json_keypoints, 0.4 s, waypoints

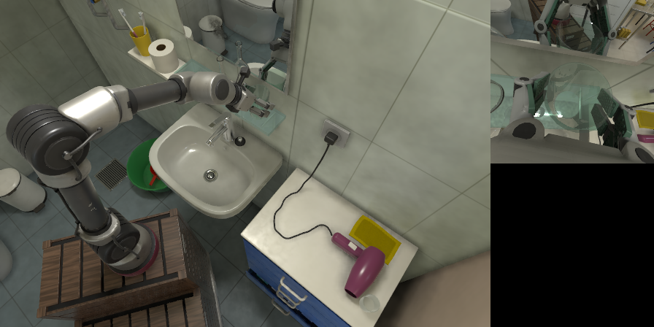R 546 -622 336, 29 -60 -74, -90 -44 0, 84. Camera -98 -454 1112, 48 -8 -87, -24 -97 -5
{"arm": {"points": [510.8, -549.8, 425.2, 592.8, -599.1, 336.1, 499.4, -644.7, 336.0]}}

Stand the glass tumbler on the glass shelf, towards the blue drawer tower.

{"arm": {"points": [499.4, -526.3, 443.5, 581.3, -575.6, 354.2, 487.9, -621.3, 354.3]}}
